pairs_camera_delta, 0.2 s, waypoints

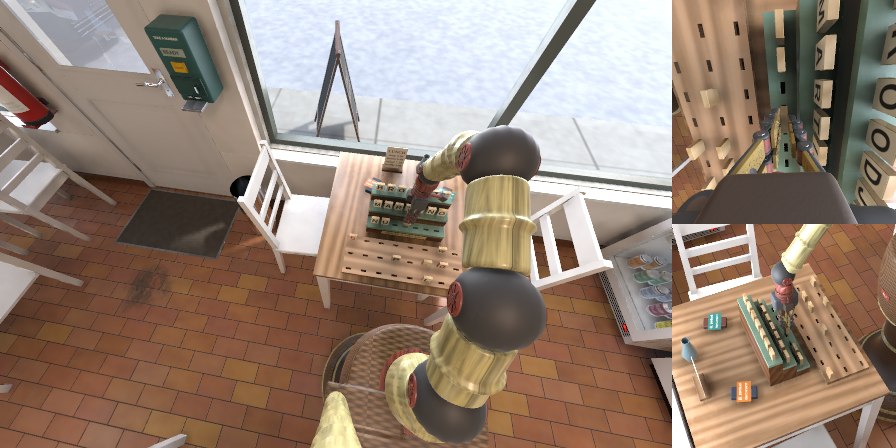R 311 -27 1048, 0 51 86, 17 -85 51, 11. Base. Camera 1757, 0 -50 -86

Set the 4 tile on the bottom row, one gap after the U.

position x=+0 y=+1 z=+1 grip=-11 | base forward=+0 left=+0 turn_left=+0.0
